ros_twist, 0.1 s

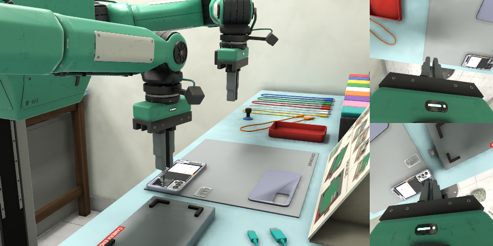R 486 -127 61, 1 0 -100, -31 -95 0, 8. L 521 199 133, 0 0 -100, -1 -100 0, 8. Base. Camera 807 -787 337, -38 89 -26, 92 39 0

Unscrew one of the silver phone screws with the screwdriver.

right_twist: {linear: {x: -0.005, y: 0.001, z: 0.000}, angular: {x: 0.04, y: -0.04, z: 2.16}}
right_gripper: {position: 0.000}
left_twist: {linear: {x: 0.000, y: 0.000, z: 0.000}, angular: {x: 0.00, y: 0.00, z: 0.00}}
left_gripper: {position: 0.009}
cmd_vel: {linear: {x: 0.000, y: 0.000}, angular: {z: 0.00}}
